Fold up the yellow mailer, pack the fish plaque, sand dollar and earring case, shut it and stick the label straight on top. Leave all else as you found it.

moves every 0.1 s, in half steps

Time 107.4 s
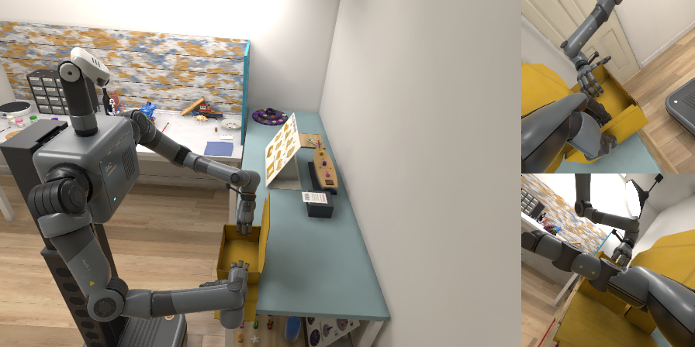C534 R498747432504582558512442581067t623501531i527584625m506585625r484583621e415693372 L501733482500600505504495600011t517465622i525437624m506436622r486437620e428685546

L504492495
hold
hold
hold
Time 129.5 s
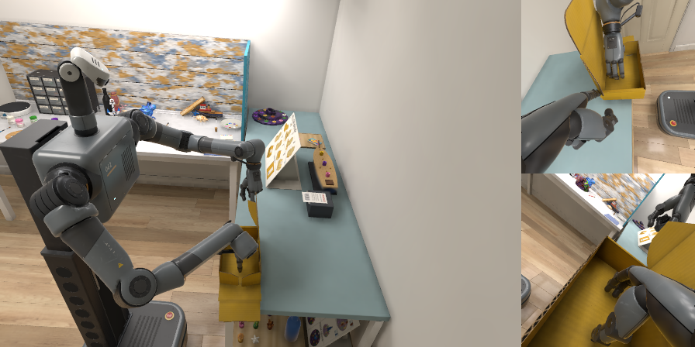C534 R502742449500600500506500600064t516506624i527586624m506586624r484586621e435679371 L503710512465591524451460578004t538429601i533359599m506459565r487462559e429673558

L476504452502484486500i500499499
L486500443502478486500i501496494
L503500436499474486500i501496494
Rm500501501 L517500435499470486500
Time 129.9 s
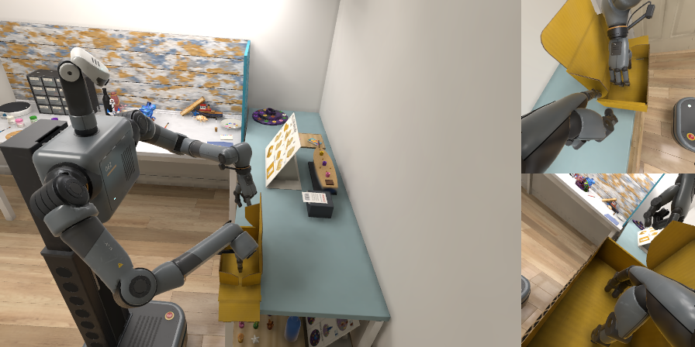C534 R502742449501600500506500600064t516505624i527586624m506586624r484586621e435679371 L498711500474595519433468567002t538429601i533361600m506459565r487462559e424677558

Rm500502501 L526506440499468489500i501492490
Rm500503501 L535516445496470489500i501491489
L540520455495474490500i501493492
Rt498502500m500503500 L536520468497480492500i500498498
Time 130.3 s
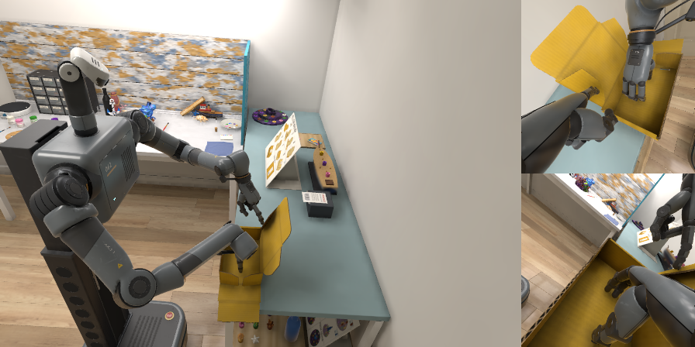C534 R502741449501600500506500600064t515505624i527586624m506586625r484586621e435679370 L503712489478597513418474552005t538429601i534355593m506459565r487462559e427682551

L528516480500488494500i500502504
Li499504506
Rm500499500 Li499505507
Rm500497500 Li499506507
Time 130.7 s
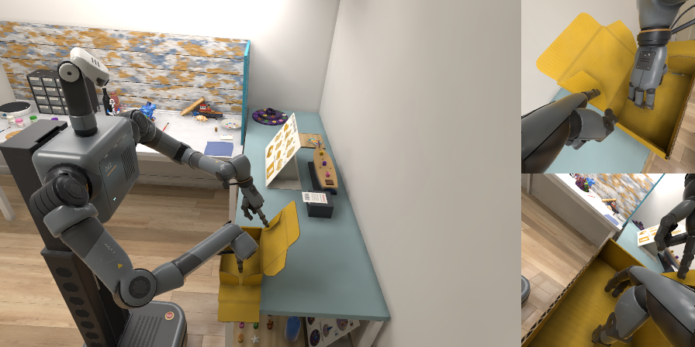C534 R502741449501600500506500600065t515505624i527586624m506587625r484586621e435679370 L507714486481598510414478546004t538429601i533358598m506459565r487462559e428683548

Li500501500
Rm500496500 Li501496494
Li501495494
Rt498502500
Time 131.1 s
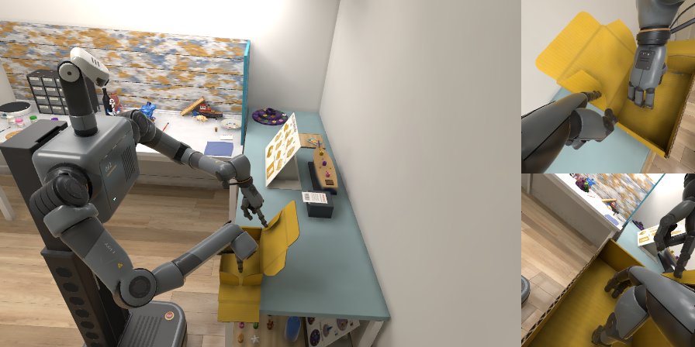C534 R502742449501600500506500600064t515505624i527586624m506585625r484586621e435679371 L507715486480598510414478546003t538429601i533360601m506459565r487462559e428683549

L496496505500506503500i501495494
L479484518502518507500
L468482533504526511500i501496494
L472486544502530513500i501496494
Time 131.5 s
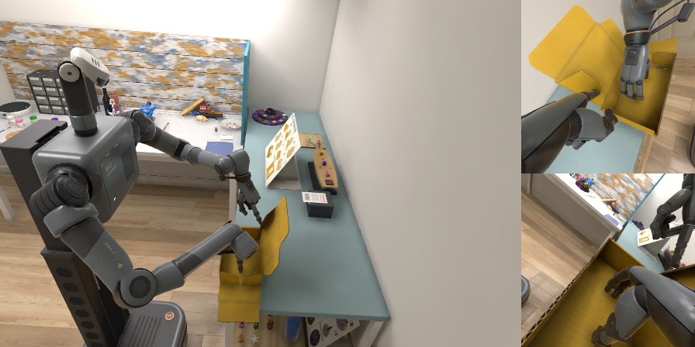C534 R502742449501600500506500600064t515504624i527586624m506584625r484586621e435679371 L501712491477596515423473557005t538429601i533356596m506459565r487462559e427681552

L484488555501532514500i501496494
L496488565501530514500
L506484578500528516500i501496494
L516482585501528517500i500499498
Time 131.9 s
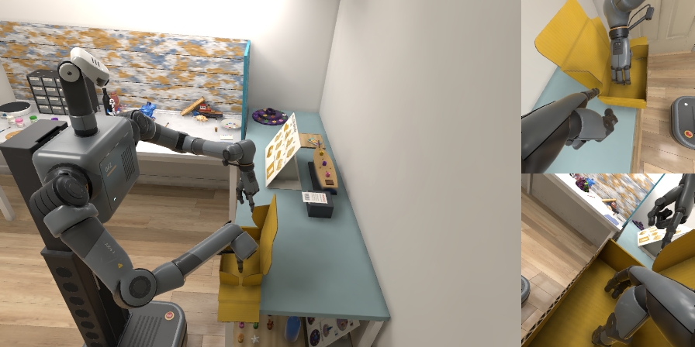C534 R502742449501600500506500600064t515504624i527586624m506584624r484586621e435679371 L500708507471593521440465572006t538429601i534354592m506459565r487462559e426675559

L517484568499522513500i500501500
L509492532499510507500
L505500507
hold
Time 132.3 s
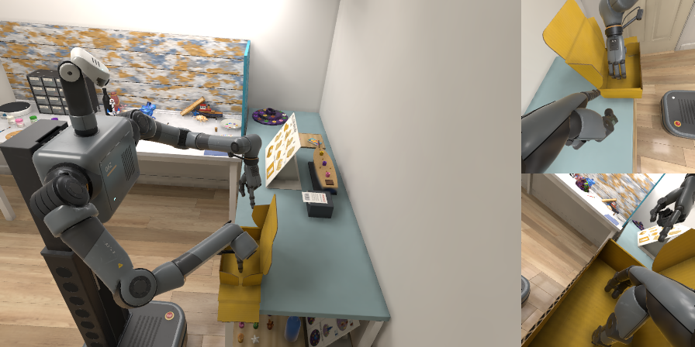C534 R502742449501600500506500600064t515504624i527586624m506584624r484586621e435679371 L501707514469592523448463577005t538429601i533357597m506459565r487462559e428671561

hold
hold
R497480495502502501500e497492482 Lt496518513i498515514m500502517r501503516
R494446492502506501500 Lt484559523i494550528m500475553r499481552
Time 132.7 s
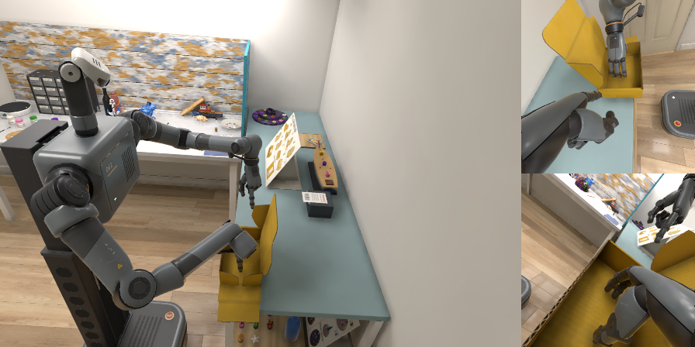C534 R502738448500600500507500600062t513506624i527586624m506583625r484586621e435678369 L502707514468592523448462576008t536440610i532368608m506462577r488466570e428671561

R492420493503518500500m500503500 Lt481557519i495547523m500453556r497449558
R486420488502528501500 Li496536510
R483432480502534501500 Lt491517500m500475509
R483446471504536501500 L494498498500498497500m500493501
